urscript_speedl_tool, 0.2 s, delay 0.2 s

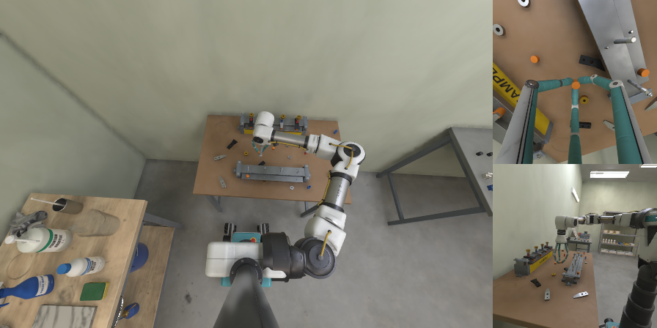R 80 959 511, 0 100 0, -90 0 -44, 12, tips 0 -10 198, 12 6 199, -11 7 199. Base. Camera 1028, 0 91 41, 100 0 0

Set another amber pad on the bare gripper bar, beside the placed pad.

speedl(in_tool([0.196, 0.067, -0.095, 0.00, 0.00, 0.00]), a=5)
rq_move(254)
set_thumb([0.000, 0.000, 0.000])
set_index([0.000, 0.000, 0.000])
set_middle([0.000, 0.000, 0.000])
set_base([0.000, 0.000, 0.00])
